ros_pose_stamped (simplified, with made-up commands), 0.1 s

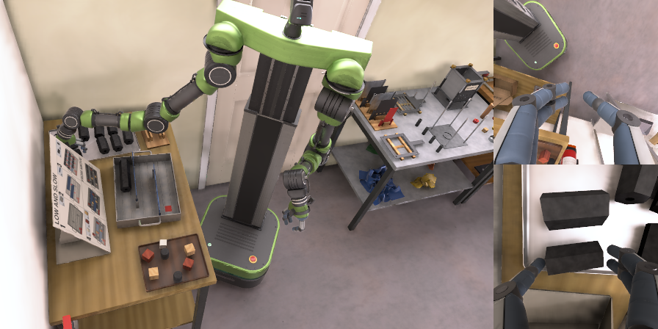R 273 -817 41, -16 0 -99, -79 60 13, 92, tips 0 -55 145, 12 54 147, -12 54 146. L 340 221 156, 0 0 -100, 64 77 0, 21, tips 0 20 146, 12 -18 146, -12 -19 147. Base. Camera 1253 71 1484, -65 -6 -76, -27 95 16
right_pose: {position: {x: 0.2733, y: -0.8167, z: 0.0411}, orientation: {x: 0.443, y: -0.893, z: -0.035, w: 0.074}}
right_gripper: {position: 0.0923}
right_thumb: {thumb_x: 0.0000, thumb_y: -0.0553, thumb_z: 0.1454}
right_index: {index_x: 0.0115, index_y: 0.0540, index_z: 0.1468}
right_middle: {middle_x: -0.0115, middle_y: 0.0542, middle_z: 0.1463}
left_pose: {position: {x: 0.3401, y: 0.2210, z: 0.1559}, orientation: {x: 0.342, y: 0.940, z: 0.001, w: 0.001}}
left_gripper: {position: 0.0210}
left_thumb: {thumb_x: 0.0000, thumb_y: 0.0196, thumb_z: 0.1457}
left_index: {index_x: 0.0115, index_y: -0.0181, index_z: 0.1464}
left_middle: {middle_x: -0.0115, middle_y: -0.0188, middle_z: 0.1468}
base: {forward: 0.0000, left: 0.0000, turn_left: 0.000}

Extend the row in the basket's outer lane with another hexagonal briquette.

right_pose: {position: {x: 0.2734, y: -0.8172, z: 0.0348}, orientation: {x: 0.443, y: -0.893, z: -0.033, w: 0.074}}
right_gripper: {position: 0.0928}
right_thumb: {thumb_x: 0.0000, thumb_y: -0.0555, thumb_z: 0.1453}
right_index: {index_x: 0.0115, index_y: 0.0544, index_z: 0.1460}
right_middle: {middle_x: -0.0115, middle_y: 0.0545, middle_z: 0.1462}
left_pose: {position: {x: 0.3398, y: 0.2213, z: 0.1558}, orientation: {x: 0.342, y: 0.940, z: 0.000, w: 0.001}}
left_gripper: {position: 0.0205}
left_index: {index_x: 0.0115, index_y: -0.0186, index_z: 0.1464}
left_middle: {middle_x: -0.0115, middle_y: -0.0189, middle_z: 0.1468}
